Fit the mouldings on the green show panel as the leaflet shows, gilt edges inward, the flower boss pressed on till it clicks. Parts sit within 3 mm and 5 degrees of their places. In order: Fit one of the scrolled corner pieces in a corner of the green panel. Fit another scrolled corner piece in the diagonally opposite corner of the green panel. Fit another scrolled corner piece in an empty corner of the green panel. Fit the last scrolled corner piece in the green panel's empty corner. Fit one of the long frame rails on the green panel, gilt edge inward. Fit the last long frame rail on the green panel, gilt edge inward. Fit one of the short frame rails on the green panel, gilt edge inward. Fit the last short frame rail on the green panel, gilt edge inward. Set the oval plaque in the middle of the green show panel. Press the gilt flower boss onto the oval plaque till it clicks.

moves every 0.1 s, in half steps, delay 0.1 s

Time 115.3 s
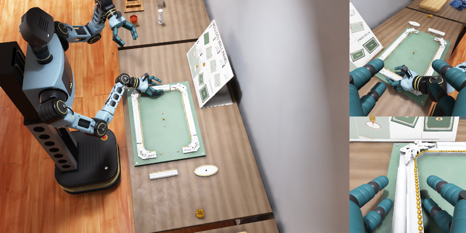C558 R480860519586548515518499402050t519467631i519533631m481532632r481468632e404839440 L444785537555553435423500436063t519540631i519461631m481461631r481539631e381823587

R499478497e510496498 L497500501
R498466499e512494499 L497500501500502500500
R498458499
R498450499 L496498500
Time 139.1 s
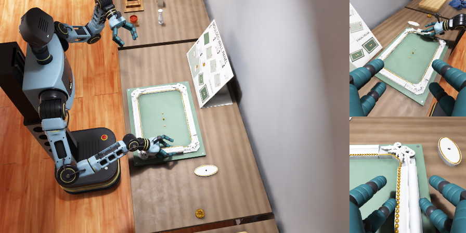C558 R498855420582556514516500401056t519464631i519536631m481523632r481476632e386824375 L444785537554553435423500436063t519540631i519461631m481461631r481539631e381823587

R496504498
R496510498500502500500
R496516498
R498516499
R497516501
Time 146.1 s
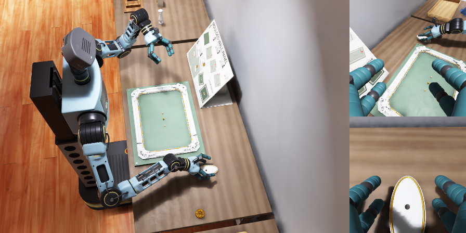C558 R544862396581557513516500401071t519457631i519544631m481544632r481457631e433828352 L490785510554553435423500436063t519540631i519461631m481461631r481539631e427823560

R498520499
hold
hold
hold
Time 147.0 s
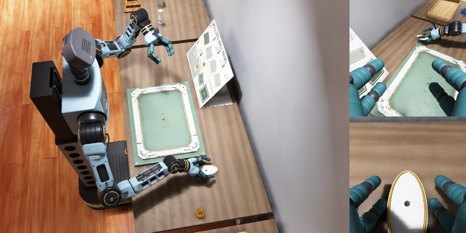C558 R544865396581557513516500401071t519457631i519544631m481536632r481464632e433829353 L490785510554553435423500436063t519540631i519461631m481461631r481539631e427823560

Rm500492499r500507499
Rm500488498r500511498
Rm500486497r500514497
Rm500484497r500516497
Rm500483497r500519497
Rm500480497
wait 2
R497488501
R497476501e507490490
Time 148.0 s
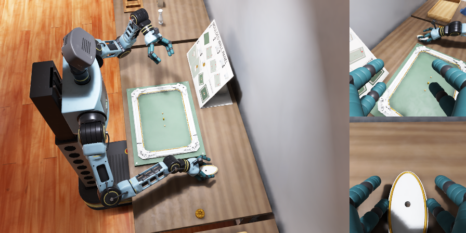C558 R544865396581557513516500401071t519457631i519544631m481534632r481465631e433829353 L490785510554553435423500436063t519540631i519461631m481461631r481539631e427823560

R497458501e510482485
R497442501
R495432504500496500500
R492430511500492500500
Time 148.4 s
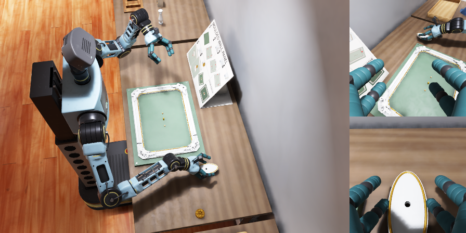C558 R544857397581558513516500401071t519457631i519544631m481534632r481465631e434826350 L490785510554553435423500436063t519540631i519461631m481461631r481539631e427823560

R480440525500484500500
R468454542500474500500
R455472558500464500500
R447486569500456500500e499458468
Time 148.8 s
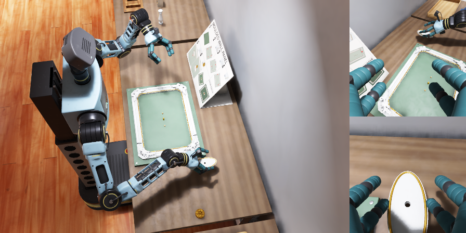C558 R540848403578558523528500404071t519457631i519544631m481534632r481465631e434821346 L490785510554553434423500436063t519540631i519461631m481461631r481539631e427823560

R439496576500452500500e501456469
R437500580502450501500e506456472
R436500581502448501500e511458476
R436500581502448501500e517462482
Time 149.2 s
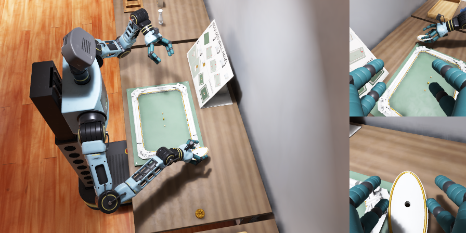C558 R530848416569558543553500415071t519457631i519544631m481534632r481465631e435815341 L490785509554553435423500436063t519540631i519461631m481461631r481539631e427823560

R436500581500448500500
R436500581500448500500
R436500581502446501500
R436500581502446501500
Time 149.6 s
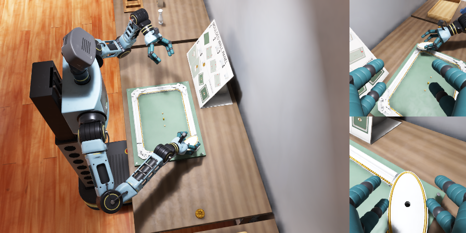C558 R520848430554558561575500434071t519457631i519544631m481534632r481465631e438811340 L490785510554553435423500436063t519540631i519461631m481461631r481539631e427823560

R436498581502448501500
R438498582501448498500
R437498584501448498500
R437500584500446500500
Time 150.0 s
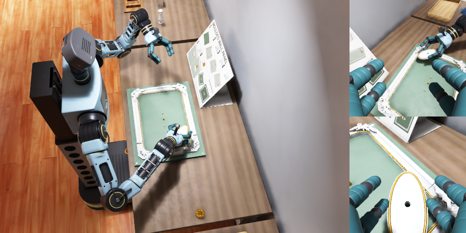C558 R509848443534558574591499458071t519457631i519544631m481534632r481465631e443813343 L490785510554553435423500436063t519540631i519461631m481461631r481539631e427823560

R435500583502446501500
R435498583502446501500
R435500583502448501500
R438500582500448500500
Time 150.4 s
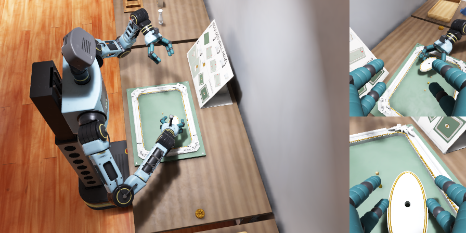C558 R499848457511558581599500487071t519457631i519544631m481534632r481465631e448819350 L490785510554553435423500436063t519540631i519461631m481461631r481539631e427823560

R444504574500454500500
R450508564500458500500
R460514549500468500500
R471518532500478500500
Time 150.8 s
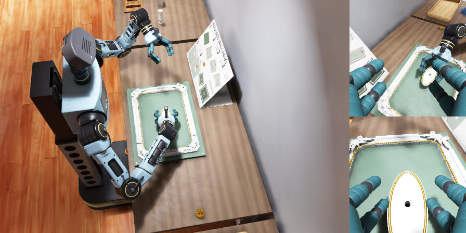C558 R490850468491558581599500512071t519457631i519544631m481534632r481465631e454824359 L490785510554553435423500436063t519540631i519461631m481461631r481539631e427823560

R483520518
R492520507
R497518501
R498514499
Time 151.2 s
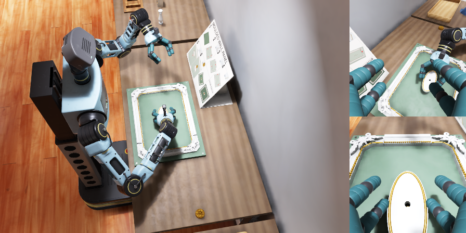C558 R488853471487558581599500516071t519457631i519544631m481534632r481465631e454826362 L490785510554553435423500436063t519540631i519461631m481461631r481539631e427823560

R498508499
hold
hold
hold
R498510499
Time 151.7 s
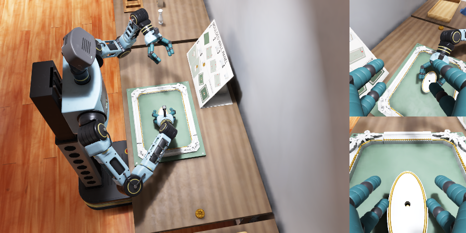C558 R488854471487558581599500516071t519457631i519544631m481534632r481465631e454826362 L490785510554553434423500436063t519540631i519461631m481461631r481539631e427823560

R498520499
R498524499
R498520499
R498516499
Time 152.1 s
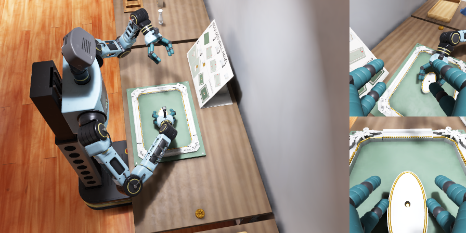C558 R488857471487558581599500516071t519457631i519544631m481534632r481465631e453827362 L490785510554553434423500436063t519540631i519461631m481461631r481539631e427823560

R498514499
R498512499
R498510499
R498506499
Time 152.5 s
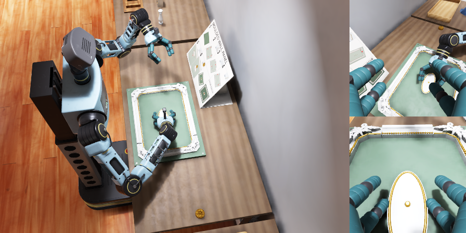C558 R488860471487558581599500516071t519457631i519544631m481534632r481465631e453828363 L490785510554553434423500436063t519540631i519461631m481461631r481539631e427823560

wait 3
R498500499m500499500r500502500
Rm500499500r500499500
Rt500498500i500502500m500502500r500498500
R498498499t500499500i500501500
R498492499t500501500i500499500
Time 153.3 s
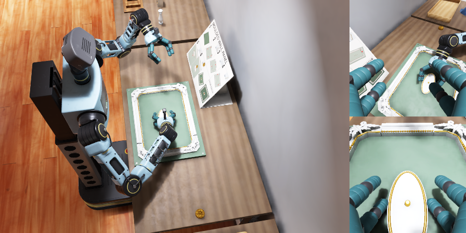C558 R488860471487558581599500516072t519456631i519544631m481536632r481463632e453828363 L490785510554553434423500436063t519540631i519461631m481461631r481539631e427823560

R498482499
R498470499
R498458499
R502452492m500508500r500493500
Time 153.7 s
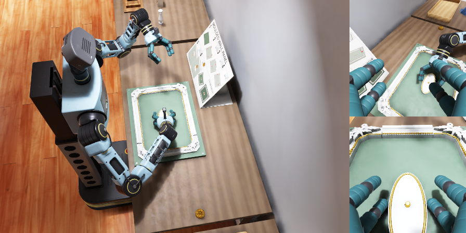C558 R488857471487558581599500516070t519457631i519544631m481536632r481463632e453827362 L490785510554553434423500436063t519540631i519461631m481461631r481539631e427823560

R505450482496500500500
R513458459491500500500t500499500
R522466434486500497500m500503499
R531480408481498497500m500501499
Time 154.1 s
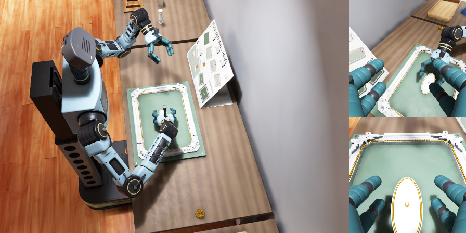C558 R490850467487560579599500516070t519457631i519543631m481543632r481457632e455823358 L490785510554553434423500436063t519540631i519461631m481461631r481539631e427823560

R537490388477498497500
R541498377475498496500
R544502371473500495500
R544502371471500496500
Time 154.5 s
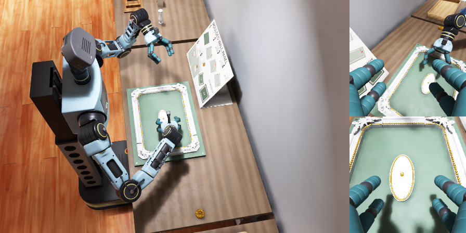C558 R496849449488570571599500517071t519456631i519543631m481544631r481456632e453814350 L490785510554553434423500436063t519540631i519461631m481461631r481539631e427823560

R545502370471500496500
R545502370471500496500
R545504370471500496500
R545504370471500496500
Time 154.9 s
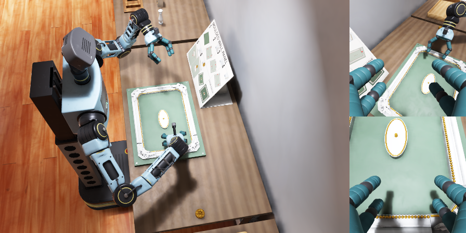C558 R503849427490580559599500517071t519456631i519543631m481544631r481456632e451806344 L490785510554553434423500436063t519540631i519461631m481461631r481539631e427823560

R543504369471500496500
R543504369471500496500
R544504367471500496500
R546504368469500495500
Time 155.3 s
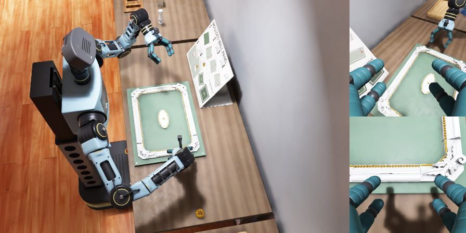C558 R511850406492589545599500516071t519456631i519543631m481544631r481456632e450801340 L490785509554553434423500436063t519540631i519461631m481461631r481539631e427823560

R545504370469500495500
R543506369469500495500
R543506369471500496500
R544506367471500496500e512486502
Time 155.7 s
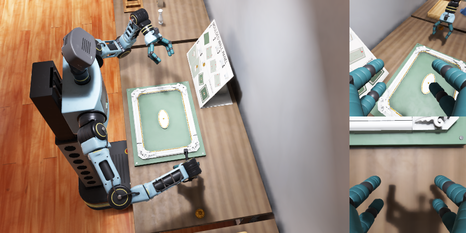C558 R519851384495595530599500517071t519456631i519543631m481544631r481456632e450798340 L490785509554553435423500436063t519540631i519461631m481461631r481539631e427823560

R544506367471500496500
R544506367469500495500
R542506371470500493500
R539506380472500494500
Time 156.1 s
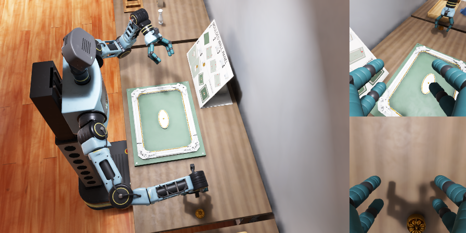C558 R526852362497599515599500516071t519456631i519543631m481544631r481456632e453796341 L490785509554553435423500436063t519540631i519461631m481461631r481539631e427823560

R533504395475500496500
R526504421481500497500
R517502448486500497500
R507502470
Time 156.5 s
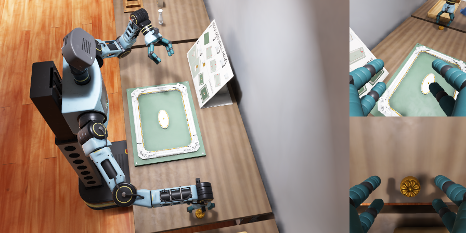C558 R532853345499600504599500516071t519456631i519543631m481544631r481456632e456797343 L490785509554553435423500436063t519540631i519461631m481461631r481539631e427823560

R502500488494500499500
hold
hold
hold
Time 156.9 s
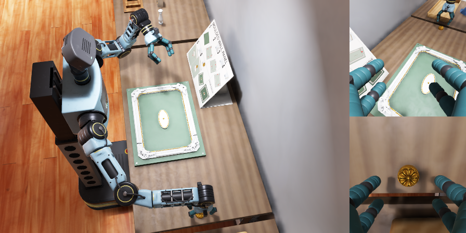C558 R533853342500600500599500516071t519456631i519543631m481544631r481456632e456797343 L490785509554553435423500436063t519540631i519461631m481461631r481539631e427823560

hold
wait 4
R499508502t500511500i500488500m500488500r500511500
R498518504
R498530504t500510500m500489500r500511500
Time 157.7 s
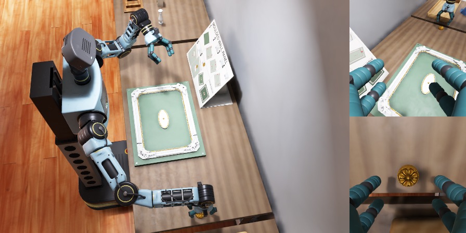C558 R533854343500600500599500516060t519462632i519538631m481539631r481461632e456797343 L490785509554553435423500436063t519540631i519461631m481461631r481539631e427823560

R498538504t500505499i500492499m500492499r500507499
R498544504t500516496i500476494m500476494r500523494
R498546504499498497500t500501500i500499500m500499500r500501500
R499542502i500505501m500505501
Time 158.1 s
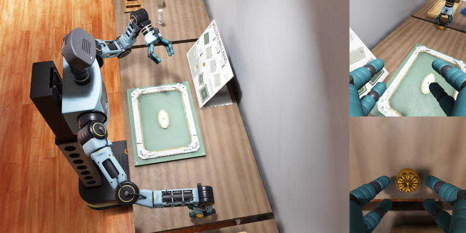C558 R533861343500600500599500517030t519475630i519521629m481522629r481477630e457800344 L490785509554553435423500436063t519540631i519461631m481461631r481539631e427823560

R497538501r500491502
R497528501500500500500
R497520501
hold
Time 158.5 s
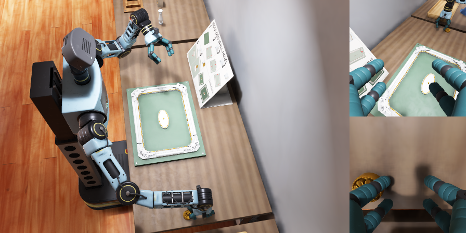C558 R533867343500600500599500517045t519469631i519530631m481531631r481470631e457802345 L490785509554553435423500436063t519540631i519461631m481461631r481539631e427823560

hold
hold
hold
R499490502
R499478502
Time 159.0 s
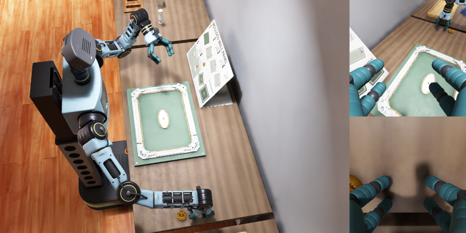C558 R533868343500600500599500517045t519469631i519531631m481531631r481469631e457802345 L490785509554553435423500436063t519540631i519461631m481461631r481539631e427823560

R497462501
R497450501
R497442501
R497440501
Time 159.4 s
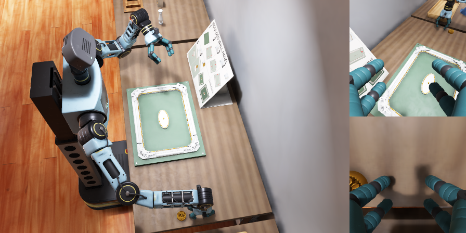C558 R533862343500600500599500517045t519469631i519531631m481531631r481469631e456799344 L490785509554553435423500436063t519540631i519461631m481461631r481539631e427823560

R497450501
R497460501
R497474501
hold
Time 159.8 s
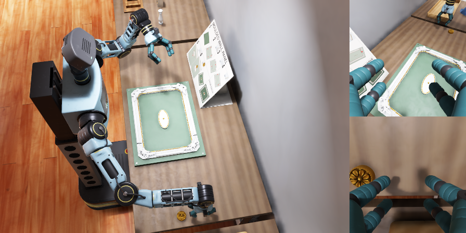C558 R533854343500600500599500517045t519469631i519531631m481531631r481469631e456797343 L490785509554553435423500436063t519540631i519461631m481461631r481539631e427823560

hold
hold
hold
R497500505
R496502507
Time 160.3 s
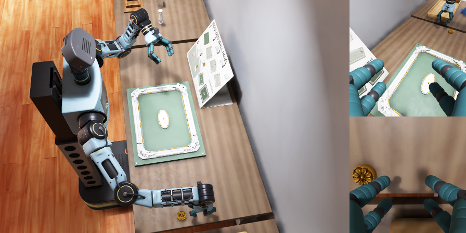C558 R533853343500600500599500517045t519469631i519531631m481531631r481469631e456797343 L490785509554553435423500436063t519540631i519461631m481461631r481539631e427823560

R496504512
R496504512
hold
hold
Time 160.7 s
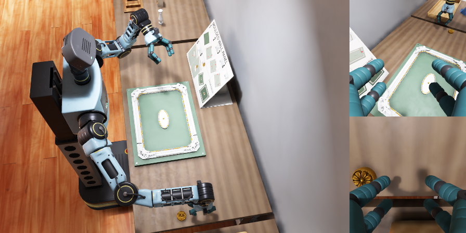C558 R533854345500600500599500517045t519469631i519531631m481531631r481469631e456798343 L490785509554553435423500436063t519540631i519461631m481461631r481539631e427823560

hold
hold
B496500500
B483500499
B468500498
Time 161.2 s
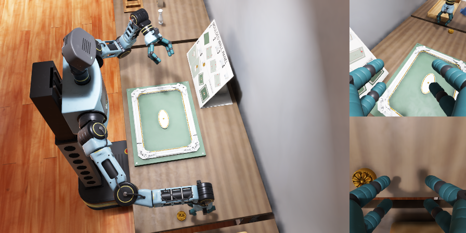C558 R531855344500600500599500517045t519469631i519531631m481531631r481469631e453798342 L489786509554553434423499436063t519540631i519461631m481461631r481539631e424823560

B458500497
B457500497
B465500498
B482500499
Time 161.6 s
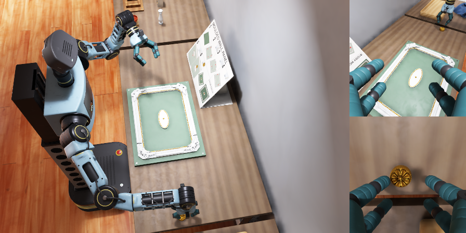C558 R511853340501600500599499516045t519469631i519531631m481531631r481469631e435798339 L468784505554553434422501437063t519540631i519461631m481461631r481539631e408823556

hold
hold
hold
hold
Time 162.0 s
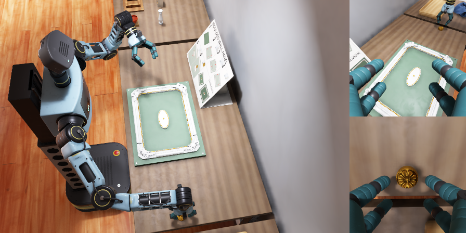C558 R513855340500600500599500516045t519469631i519531631m481531631r481469631e435798339 L471786505553553434422499437063t519540631i519461631m481461631r481539631e407823556

hold
hold
hold
hold
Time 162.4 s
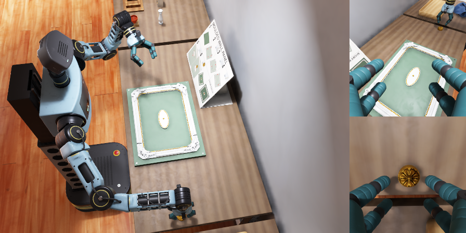C558 R511854340500600500599500516045t519469631i519531631m481531631r481469631e434798339 L470785505553553434422500437063t519540631i519461631m481461631r481539631e407823556

hold
hold
R497506501
R496516503
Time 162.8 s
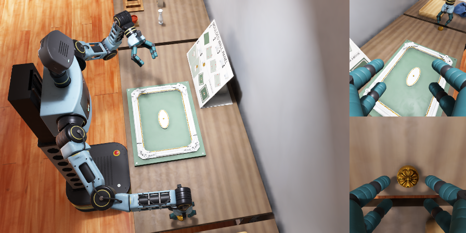C558 R511854340500600500599500516045t519469631i519531631m481531631r481469631e434798339 L470785505553553434422500437063t519540631i519461631m481461631r481539631e407823556

R498528504
R499536502
R497540501
R497542501
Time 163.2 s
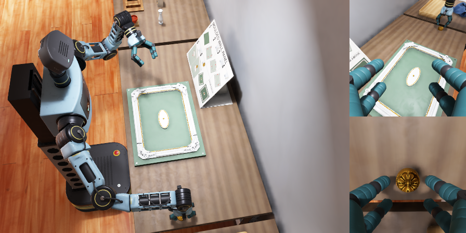C558 R511860340500600500599500516045t519469631i519531631m481531631r481469631e435800340 L470785505553553434422500437063t519540631i519461631m481461631r481539631e407823556

R496538503
R497534501
R497526501
R497518501
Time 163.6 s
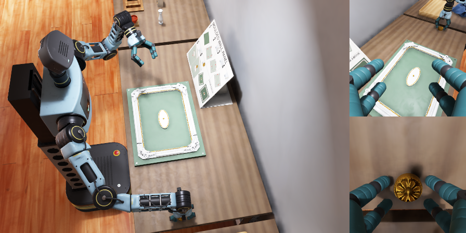C558 R511866340500600500599500516045t519469631i519531631m481531631r481469631e435802341 L470785505553553434422500437063t519540631i519461631m481461631r481539631e407823556

R499510502
hold
hold
hold
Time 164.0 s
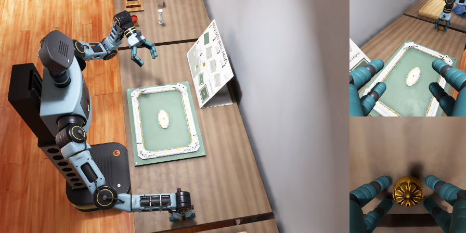C558 R511868340500600500599500516045t519469631i519531631m481531631r481469631e435802341 L470785505553553434422500437063t519540631i519461631m481461631r481539631e407823556

R497498501t500506500i500494500m500494500r500506500
Rt500512500i500488500m500488500r500512500
Rt500513500i500488500m500488500r500512500
Rt500512500i500488500m500488500r500513500
Rt500500499i500499500m500501500r500503500
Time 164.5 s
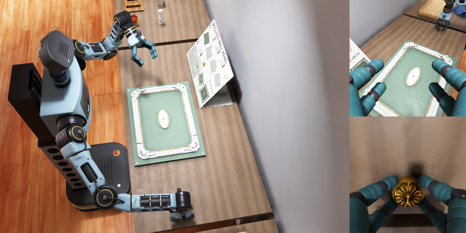C558 R511868340500600500599500516024t519481632i519521632m481522632r481480632e435802341 L470785505553553434422500437063t519540631i519461631m481461631r481539631e407823556

Rt500506497i500490496m500490496r500510496
Rt500512495i500481492m500479492r500519492
Rt500517493i500474488m500472488r500526488
Rr500525488
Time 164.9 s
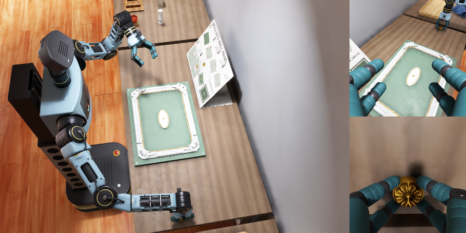C558 R511868340500600500599500516018t519484630i519518630m481519631r481482631e435802341 L470785505553553434422500437063t519540631i519461631m481461631r481539631e407823556

Rm500476489
hold
Rt499513495
R497496501
R497488501
R497476501
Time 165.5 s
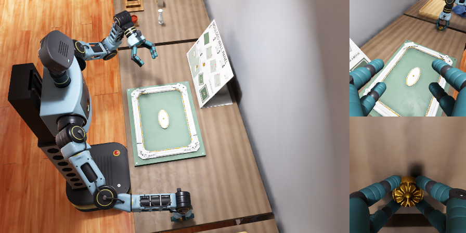C558 R511867340500600500599500516018t520484630i519518630m481519630r481482631e435802341 L470785505553553434422500437063t519540631i519461631m481461631r481539631e407823556

R497458501
R498442504
R497432510
R495430522500502500500
